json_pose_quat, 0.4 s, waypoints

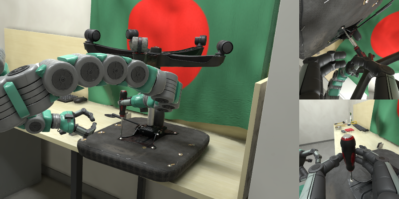R 782 -346 237, 39 88 -28, 91 -41 -2, 25, tips 0 -21 144, 12 21 146, -12 21 146. L 683 -266 157, 75 -65 -13, 57 53 63, 12, tips 0 15 129, 12 -14 130, -12 -14 130. Camera -406 -931 591, 90 36 -25, 39 -92 7
{"right": {"position": [0.782, -0.346, 0.237], "rotation": [0.333, -0.675, -0.430, -0.499], "gripper": 0.025, "thumb": [0.000, -0.021, 0.144], "index": [0.012, 0.021, 0.146], "middle": [-0.012, 0.021, 0.146]}, "left": {"position": [0.683, -0.266, 0.157], "rotation": [0.661, 0.483, 0.575, -0.011], "gripper": 0.012, "thumb": [0.000, 0.015, 0.129], "index": [0.012, -0.014, 0.130], "middle": [-0.012, -0.014, 0.130]}}

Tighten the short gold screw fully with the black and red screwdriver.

{"right": {"position": [0.783, -0.344, 0.236], "rotation": [0.316, -0.691, -0.406, -0.507], "gripper": 0.010, "thumb": [0.000, 0.007, 0.131], "index": [0.012, -0.002, 0.136], "middle": [-0.012, -0.001, 0.136]}}
